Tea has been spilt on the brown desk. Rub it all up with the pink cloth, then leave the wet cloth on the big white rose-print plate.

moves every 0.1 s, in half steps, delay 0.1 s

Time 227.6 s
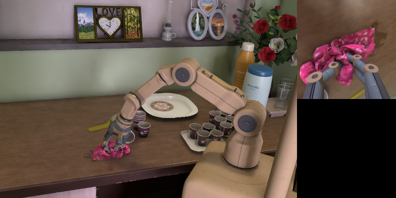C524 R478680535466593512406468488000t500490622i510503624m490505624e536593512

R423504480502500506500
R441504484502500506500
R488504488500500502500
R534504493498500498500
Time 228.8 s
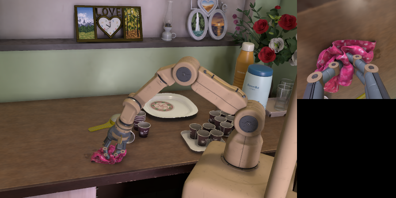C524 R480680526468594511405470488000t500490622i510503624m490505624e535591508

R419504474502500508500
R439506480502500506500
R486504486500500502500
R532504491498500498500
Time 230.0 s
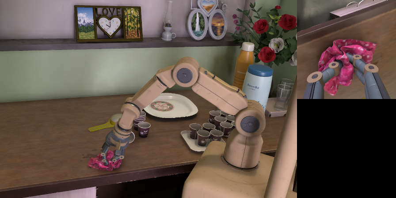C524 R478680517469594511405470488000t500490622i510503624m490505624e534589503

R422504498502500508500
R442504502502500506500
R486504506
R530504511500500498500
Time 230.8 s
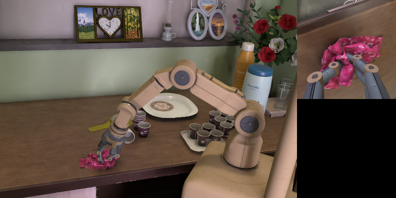C524 R476680519468594511406469488000t500490621i510503624m490505624e533592503

R512504510500500498500
R468504511502500502500
R436504512502500506500
R420504512502500508500
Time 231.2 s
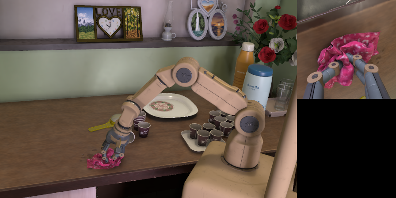C524 R478680521468594511406469488000t500490621i510503624m490505624e534590505

R426506512502500508500
R444504510502500506500
R488504514
R533506519500500498500
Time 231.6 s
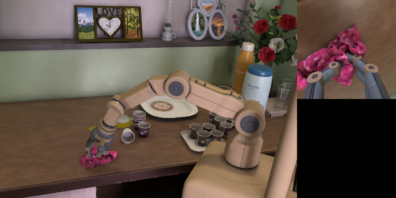C524 R465680523465593513407466488000t500490621i510503624m490505624e530601505

R565504526498500494500
R581504530498500492500
R577504526498500492500
R563504520498500494500
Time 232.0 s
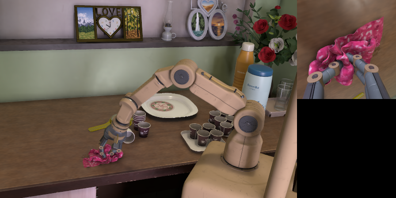C524 R479680528468594512406469488000t500491621i510503624m490505624e534593508

R536504513
R514504506
hold
hold
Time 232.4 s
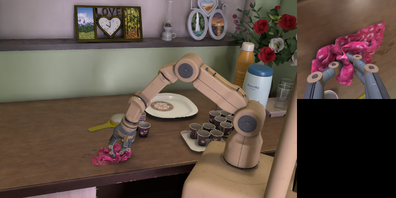C524 R485680530469594511405470488000t500491621i510503624m490505624e537589510

hold
R502504502
hold
hold
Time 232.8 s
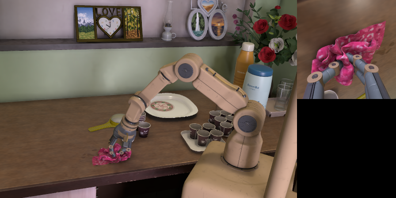C524 R485680530469594511405470488000t500491621i510503624m490505624e537589510

hold
hold
hold
hold
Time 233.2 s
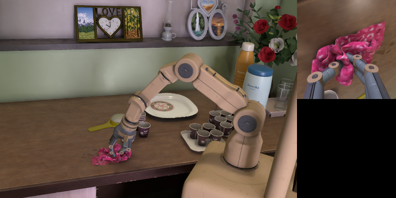C524 R485680530469594511405470488000t500491621i510503624m490505624e537588510

hold
hold
hold
hold
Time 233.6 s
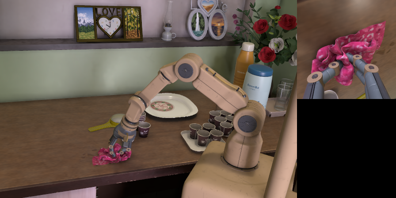C524 R485680530469594511405470488000t500491621i510503624m490505624e537588510

hold
hold
hold
hold
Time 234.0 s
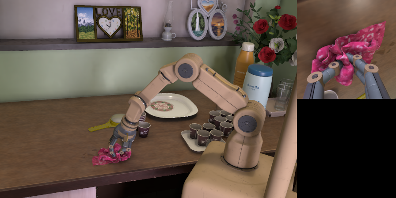C524 R485680530469594511405470488000t500491621i510503624m490505624e537588510

hold
hold
hold
hold
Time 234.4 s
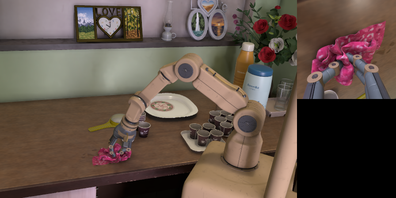C524 R485680530469594511405470488000t500491621i510503624m490505624e537588510

hold
hold
hold
hold
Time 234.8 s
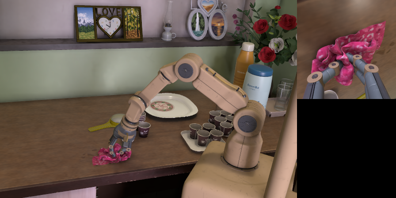C524 R485680530469594511405470488000t500491621i510503624m490505624e537588510

hold
R478504509500500500500
R446504516502502504500
R419504522504502510500
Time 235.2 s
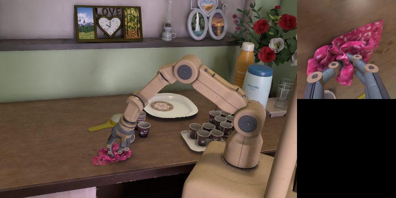C524 R482680531469594511405470488000t500490621i510503624m490505624e537590510

R401504527504500514500
R401506527504500514500
R413506523504500514500
R462504515
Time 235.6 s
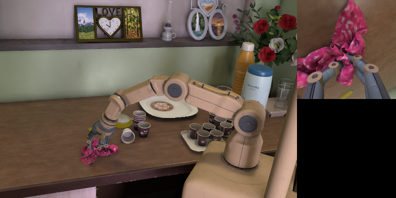C524 R462680536461591515408463488000t500491621i510503624m490505624e531605511

R522504509500500500500
R566506506496500492500
R596504505496500488500
R598504503496500486500t500531479
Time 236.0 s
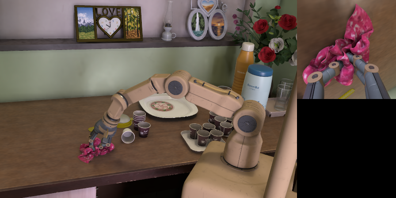C524 R469680537462592514408464488000t500491621i510504624m490506624e532603512

R582504502496500488500
R532504501
R472504499500500502500
R426506498502500508500
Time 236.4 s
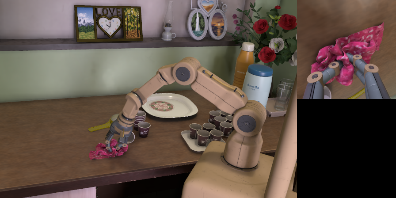C524 R480680537467594512406468489000t500491621i510503624m490505624e536593513

R400506499504500512500
R402506499504500512500
R416506499504500512500
R466506497502500506500
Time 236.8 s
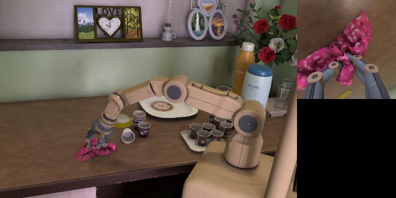C524 R461680537461591515408462488000t500491621i510503624m490506624e531607512

R528504499498500498500
R572506498496500492500
R598504497496500486500
R600504497494500484500i500471481
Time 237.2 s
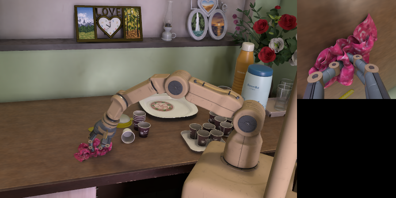C524 R466680536461591514408463488000t500491621i510504624m490506624e531603511

R586504497494500486500
R534504495498500494500
R470504493502500502500
R424506490502500508500
